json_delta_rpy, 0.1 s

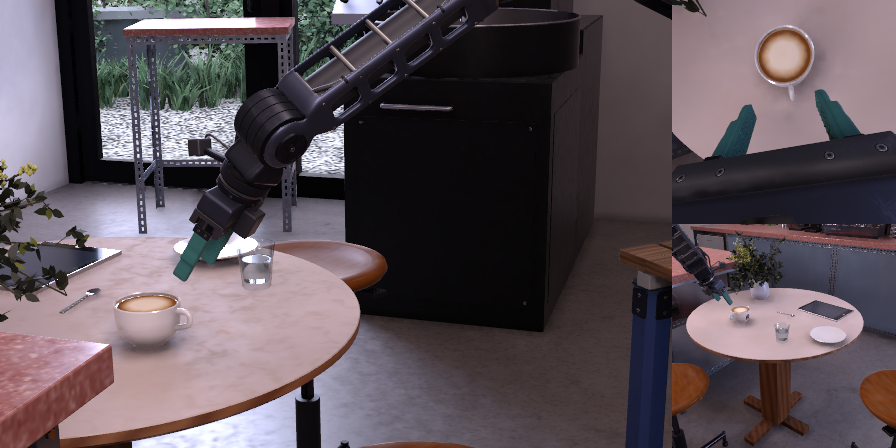R 428 905 131, 39 37 -85, 69 -73 0, 69. Camera -961 1366 572, 87 -42 -26, -44 -90 -2

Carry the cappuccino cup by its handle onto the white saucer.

{"arm": {"position": {"x": 3.6, "y": 1.1, "z": -14.6}, "rotation": {"roll": -0.1, "pitch": 0.0, "yaw": 0.0}, "grip": 0.40}}
